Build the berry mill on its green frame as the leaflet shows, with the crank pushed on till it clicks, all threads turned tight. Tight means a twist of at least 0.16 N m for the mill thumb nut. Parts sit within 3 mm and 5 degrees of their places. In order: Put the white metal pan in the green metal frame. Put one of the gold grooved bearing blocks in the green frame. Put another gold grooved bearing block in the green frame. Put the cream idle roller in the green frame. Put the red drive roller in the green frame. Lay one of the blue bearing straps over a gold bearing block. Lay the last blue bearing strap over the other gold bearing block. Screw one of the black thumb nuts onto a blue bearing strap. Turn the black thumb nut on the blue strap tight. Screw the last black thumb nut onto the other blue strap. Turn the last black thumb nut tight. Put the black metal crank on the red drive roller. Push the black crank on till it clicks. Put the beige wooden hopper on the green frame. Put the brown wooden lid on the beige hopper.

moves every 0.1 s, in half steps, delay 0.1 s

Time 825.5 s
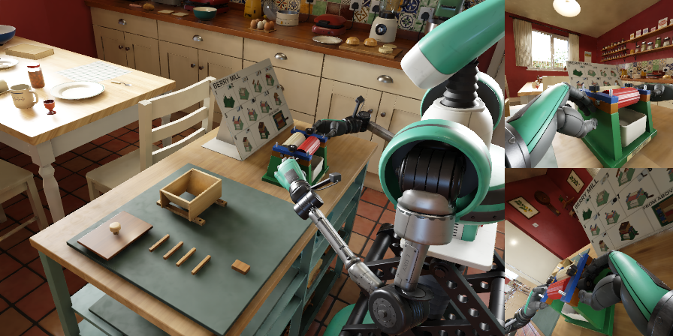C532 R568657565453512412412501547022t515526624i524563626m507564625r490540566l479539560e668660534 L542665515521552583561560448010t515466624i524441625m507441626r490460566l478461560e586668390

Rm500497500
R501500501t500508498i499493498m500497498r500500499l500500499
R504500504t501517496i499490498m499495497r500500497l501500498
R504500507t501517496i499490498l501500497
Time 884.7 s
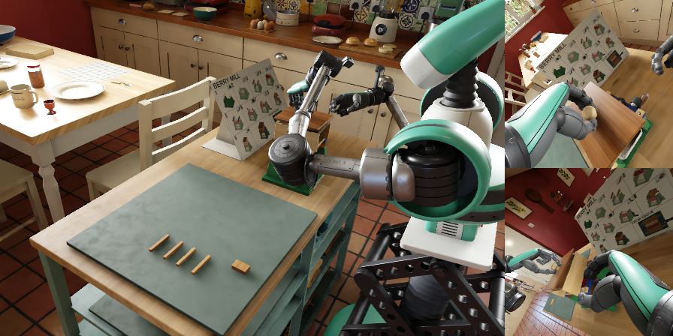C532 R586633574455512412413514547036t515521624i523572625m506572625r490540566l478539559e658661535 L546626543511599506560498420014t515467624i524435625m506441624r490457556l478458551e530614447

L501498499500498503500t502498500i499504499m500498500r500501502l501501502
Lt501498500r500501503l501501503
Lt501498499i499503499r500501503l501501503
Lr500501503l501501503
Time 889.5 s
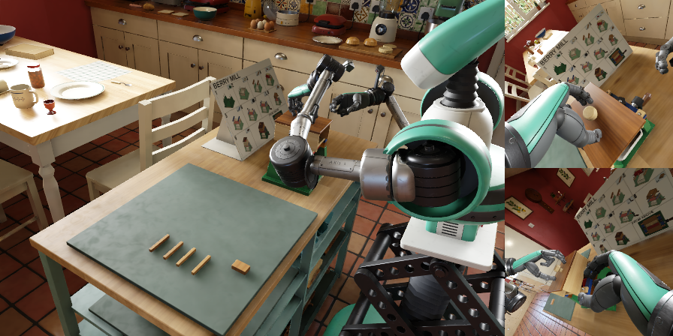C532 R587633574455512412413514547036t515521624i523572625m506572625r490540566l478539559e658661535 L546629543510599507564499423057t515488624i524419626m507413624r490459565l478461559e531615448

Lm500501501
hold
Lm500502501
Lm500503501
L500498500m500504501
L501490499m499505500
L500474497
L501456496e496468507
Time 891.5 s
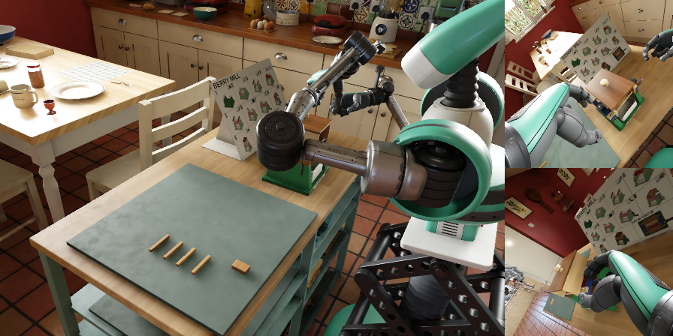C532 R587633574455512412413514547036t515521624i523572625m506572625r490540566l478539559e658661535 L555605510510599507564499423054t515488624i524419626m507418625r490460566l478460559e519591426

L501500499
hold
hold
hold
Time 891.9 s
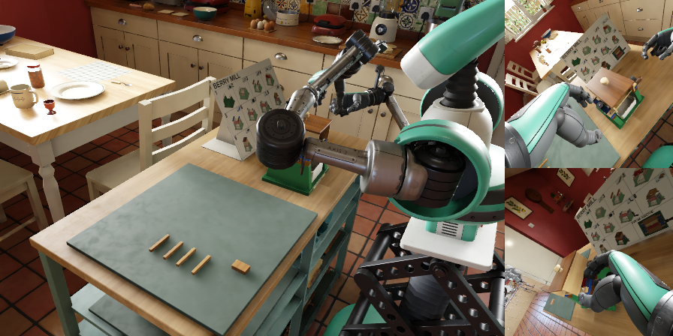C532 R586633574455512412413514547036t515521624i523572625m506572625r490540566l478539559e658661535 L556604509510599507564499423054t515488624i524419626m507418625r490460566l478460559e519590425

hold
hold
hold
hold
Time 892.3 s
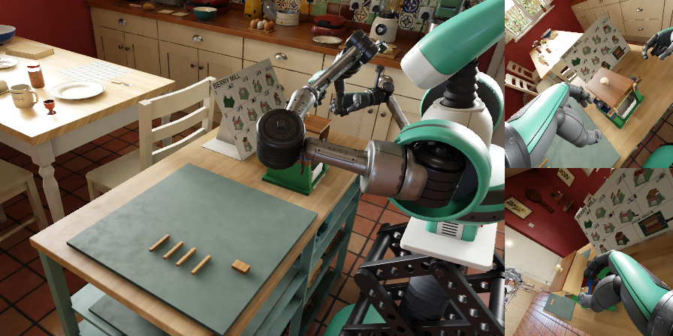C532 R586633574455512412413514547036t515521624i523572625m506572625r490540566l478539559e658661535 L556604509510599507564499423054t515488624i524419626m507418625r490460566l478460559e519590425

hold
hold
hold
hold
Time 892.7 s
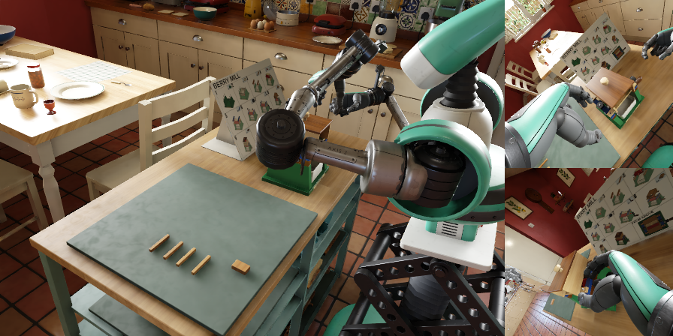C532 R586633574455512412413514547036t515521624i523572625m506572625r490540566l478539559e658661535 L556604509510599507564499423054t515488624i524419626m507418625r490460566l478460559e519590425

done
